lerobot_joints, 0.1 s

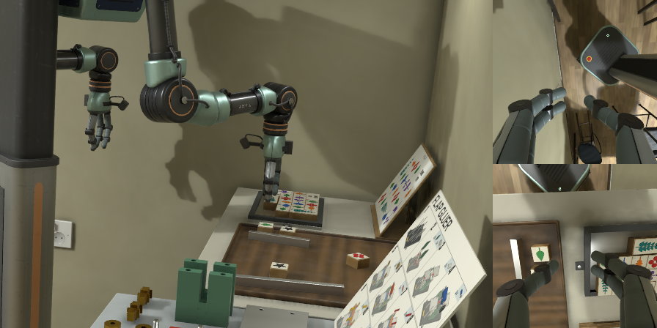R joints -3 9 98 10 -94 -42, 409 -282 90, 3 2 -100, 72 69 3, 47, tips 0 -32 145, 12 32 146, -12 31 147. L joints -36 -3 129 -3 -93 33, 220 230 118, 0 0 -100, -82 -58 0, 25, tips 0 22 145, 12 -21 146, -12 -21 146. Torso joints 894. Base. Camera -864 -1630 560, 65 73 -21, 76 -64 9
{"right_j1.pos": -2.7, "right_j2.pos": 9.2, "right_j3.pos": 98.0, "right_j4.pos": 10.4, "right_j5.pos": -93.6, "right_j6.pos": -42.2, "right_grip.pos": 37, "right_thumb_x.pos": 0.0, "right_thumb_y.pos": -32.2, "right_thumb_z.pos": 145.1, "right_index_x.pos": 11.5, "right_index_y.pos": 31.7, "right_index_z.pos": 146.2, "right_middle_x.pos": -11.5, "right_middle_y.pos": 31.4, "right_middle_z.pos": 146.5, "left_j1.pos": -36.5, "left_j2.pos": -3.4, "left_j3.pos": 129.2, "left_j4.pos": -2.9, "left_j5.pos": -92.9, "left_j6.pos": 33.0, "left_grip.pos": 20, "left_thumb_x.pos": 0.0, "left_thumb_y.pos": 22.0, "left_thumb_z.pos": 145.4, "left_index_x.pos": 11.5, "left_index_y.pos": -20.6, "left_index_z.pos": 146.3, "left_middle_x.pos": -11.5, "left_middle_y.pos": -20.6, "left_middle_z.pos": 146.3, "t1.pos": 893.6, "forward.pos": 0.0, "left.pos": 0.0, "turn_left.pos": 0.0}

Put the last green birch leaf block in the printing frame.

{"right_j1.pos": -8.7, "right_j2.pos": 16.6, "right_j3.pos": 100.7, "right_j4.pos": 16.8, "right_j5.pos": -91.4, "right_j6.pos": -40.5, "right_grip.pos": 31, "right_thumb_x.pos": 0.0, "right_thumb_y.pos": -32.2, "right_thumb_z.pos": 146.1, "right_index_x.pos": 11.5, "right_index_y.pos": 30.7, "right_index_z.pos": 146.2, "right_middle_x.pos": -11.5, "right_middle_y.pos": 31.4, "right_middle_z.pos": 147.5, "left_j1.pos": -36.5, "left_j2.pos": -3.4, "left_j3.pos": 129.2, "left_j4.pos": -2.9, "left_j5.pos": -92.8, "left_j6.pos": 32.9, "left_grip.pos": 21, "left_thumb_x.pos": 0.0, "left_thumb_y.pos": 22.8, "left_thumb_z.pos": 144.9, "left_index_x.pos": 11.5, "left_index_y.pos": -20.7, "left_index_z.pos": 146.2, "left_middle_x.pos": -11.5, "left_middle_y.pos": -20.7, "left_middle_z.pos": 146.2, "t1.pos": 893.6, "forward.pos": 0.1, "left.pos": 0.1, "turn_left.pos": 0.0}
